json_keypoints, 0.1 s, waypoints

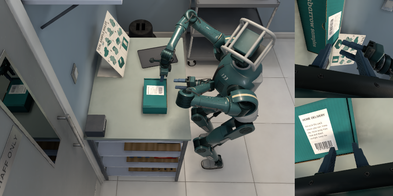R 472 -84 134, 13 1 -99, 1 -100 -1, 38. L 377 -22 145, 96 -21 -21, 20 -4 98, 56. Base. Camera 517 1005 1438, 3 -58 -82, -100 -3 -1
{"right": {"points": [456.5, -84.8, 252.9, 471.4, -54.8, 134.1, 471.8, -112.7, 133.6]}, "left": {"points": [262.3, 3.2, 170.2, 384.7, -23.4, 182.6, 369.1, -20.6, 107.8]}, "base": [0.0, 0.0, 0.000]}

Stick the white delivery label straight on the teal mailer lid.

{"right": {"points": [461.9, -148.6, 276.4, 474.1, -112.4, 157.2, 474.6, -183.5, 156.9]}, "left": {"points": [266.1, 4.5, 190.7, 388.4, -23.0, 203.8, 372.9, -20.6, 128.6]}, "base": [-0.1, 0.2, 0.001]}
